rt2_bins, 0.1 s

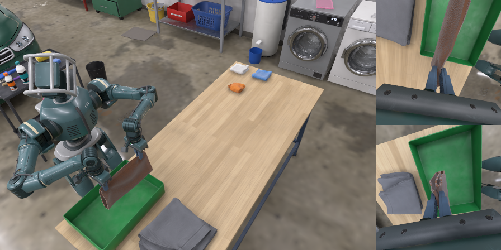R 490 -185 299, 4 0 -100, -100 -1 -4, 7. L 493 40 298, 3 0 -100, -100 0 -3, 8. Base. Camera 1247 -495 1350, -45 56 -69, 80 60 -4

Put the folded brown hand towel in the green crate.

0 128 128 128 128 128 128 245 128 128 128 128 128 128 242 128 123 128
